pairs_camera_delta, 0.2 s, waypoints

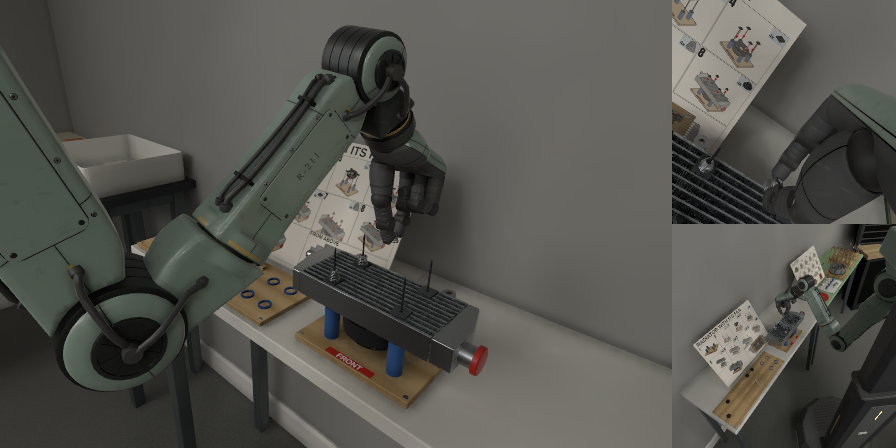R 88 7 625, -4 92 39, 68 -26 69, 1, tips 20 41 149, 22 68 150, 8 53 80, -14 50 71. Base. Camera 445, 4 -92 -39

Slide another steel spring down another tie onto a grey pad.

position x=+39 y=+8 z=-17 rotation rx=-0.2 ry=+0.3 rz=-0.2 grip=-1 thumb thumb_x=+1 thumb_y=+6 thumb_z=-2 index index_x=+1 index_y=-4 index_z=-1 middle middle_x=+0 middle_y=+0 middle_z=+0 ring ring_x=+0 ring_y=+0 ring_z=+1 | base forward=+0 left=+0 turn_left=+0.0
